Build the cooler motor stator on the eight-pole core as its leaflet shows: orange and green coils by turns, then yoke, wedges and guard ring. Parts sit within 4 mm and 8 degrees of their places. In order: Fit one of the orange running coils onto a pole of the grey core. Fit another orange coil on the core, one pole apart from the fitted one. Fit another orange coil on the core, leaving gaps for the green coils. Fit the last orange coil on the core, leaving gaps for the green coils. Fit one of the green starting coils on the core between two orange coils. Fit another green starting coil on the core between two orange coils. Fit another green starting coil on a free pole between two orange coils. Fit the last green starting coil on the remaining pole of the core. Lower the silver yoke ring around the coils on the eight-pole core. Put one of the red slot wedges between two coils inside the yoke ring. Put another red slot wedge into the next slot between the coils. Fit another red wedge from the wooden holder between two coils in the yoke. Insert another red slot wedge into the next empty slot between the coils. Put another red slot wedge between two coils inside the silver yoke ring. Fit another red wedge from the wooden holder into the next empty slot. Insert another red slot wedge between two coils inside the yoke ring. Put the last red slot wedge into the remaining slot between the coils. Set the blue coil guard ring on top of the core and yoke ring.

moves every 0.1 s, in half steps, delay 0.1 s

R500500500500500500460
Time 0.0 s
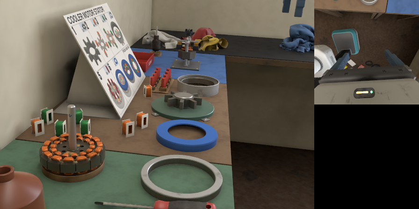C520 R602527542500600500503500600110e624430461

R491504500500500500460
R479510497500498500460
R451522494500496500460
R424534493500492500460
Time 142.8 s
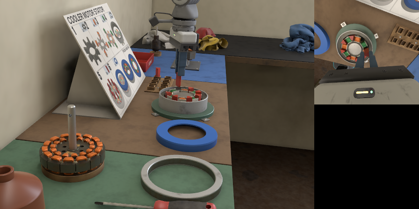C520 R518572517500600500476500597014e575453476

hold
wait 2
R499506502
R499514502499498502500
R500522500
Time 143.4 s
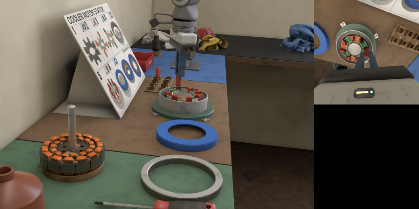C520 R518574517500600500476500597014e575454477

R501526498
R501532498
R501536498
R501530498
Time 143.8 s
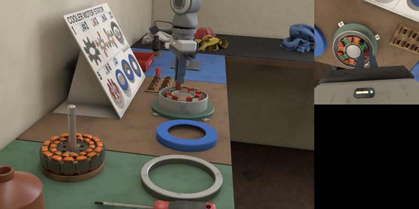C520 R518580517499600499476500597014e573457478

R501520498500500500510
R501510498500500500507
R500504500
hold
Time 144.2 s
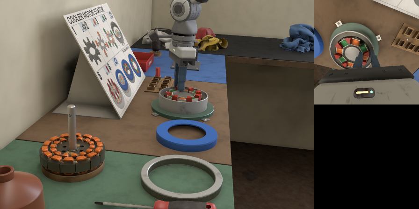C520 R518583517499600499476500597021e572458479

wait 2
R500490500
R501480503500500500508
R498468512500502500500
R495462527
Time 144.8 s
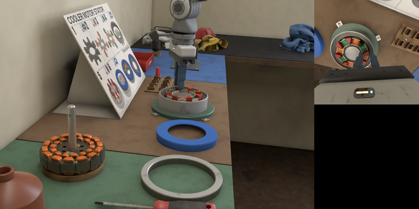C520 R518580517499600499476500597021e573457478

R486472556499510502500
R478488582499518506500
R473504604498522508500
R472506610500522509500
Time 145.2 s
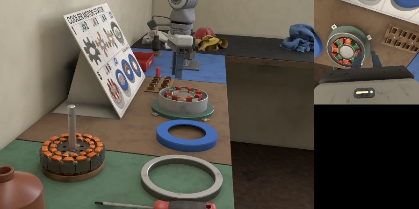C520 R515576529497600499484501599029e573461485

R473504613501522507500
R471504612501522507500
R470504614501522507500
R471506612501522507500
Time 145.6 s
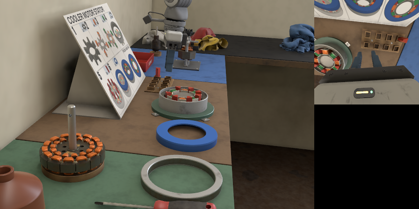C520 R509577552492600499499501600029e571474497

R474504611502522508500
R475504605502520508500
R477502583502516505500
R484504559501510503500
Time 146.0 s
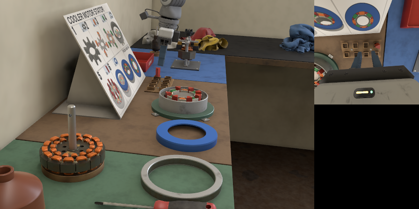C520 R503578573487599501513501599029e569492507

R490508531
R496514511502502501500
R500512500
hold
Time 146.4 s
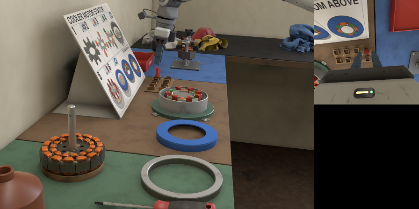C520 R502580579487599502517500599029e568499510

hold
hold
hold
R500508500
R500516500
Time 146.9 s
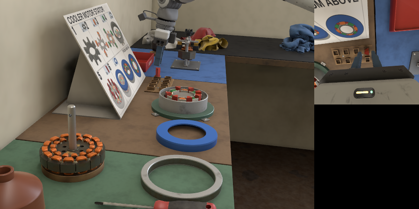C520 R502580579487599502517500599029e568498509

R500522500
R500518500499498502479
R500512500
R500504500500500500500
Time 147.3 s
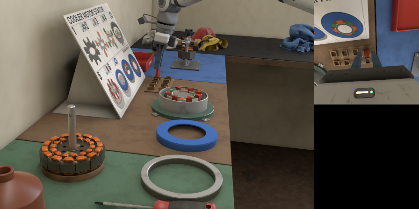C520 R502584579486599502516501599027e568500510

hold
hold
hold
R500496500
R500480500
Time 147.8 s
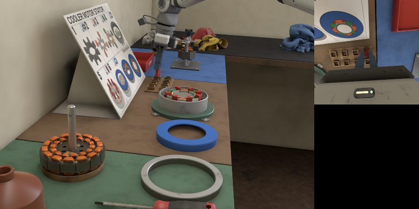C520 R502584579486599502516500599014e568500510

R501460498
R503438490
R503430477500498500500
R504446468500488500500
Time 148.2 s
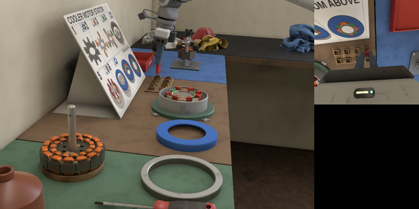C520 R502576578486599502516500599014e569493508

R504468459500476500500
R507486440500462500500
R509490416500452500500
R514490394500444500500
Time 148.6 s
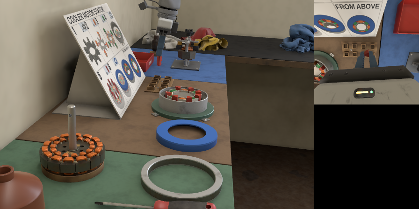C520 R503570568486599500497500600014e571480502

R513490384498442499500
R515492381498440499500
R515492381500440500500
R515492381500440500500
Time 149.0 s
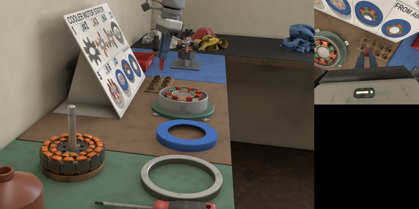C520 R506568545487599494458500591014e573465490

R514490382500440500500
R515492390498442499500
R513494400498448499500
R511496426498458499500
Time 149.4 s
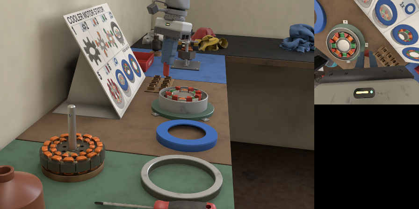C520 R509566522490599490425500567014e575456479

R506502451500468500500
R504518472
R503530479500494500500
R502530488
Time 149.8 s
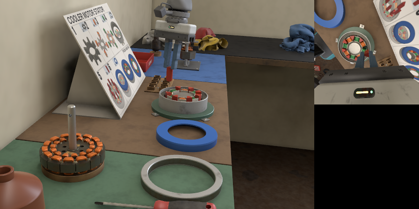C520 R510568512493599488414500552014e574455476

R500520496
hold
hold
hold
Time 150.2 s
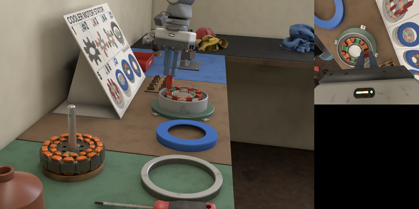C520 R510572511493599488414500551014e573455477

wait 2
R501506498
R501514498
R501522498498500499500
R500528500
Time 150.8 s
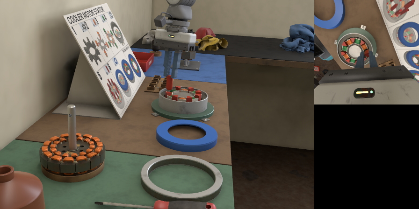C520 R510574511493599488414500552014e573457477

R503532499
R503536499
R503530499
R500522500500500500510
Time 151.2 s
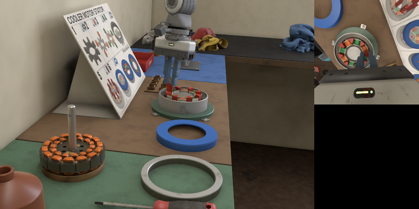C520 R511580511493599487414501551014e570460479

R500510500500500500507
hold
hold
hold
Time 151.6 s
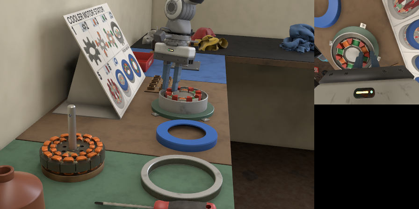C520 R511582511493599487414501551021e570460480

hold
hold
hold
hold
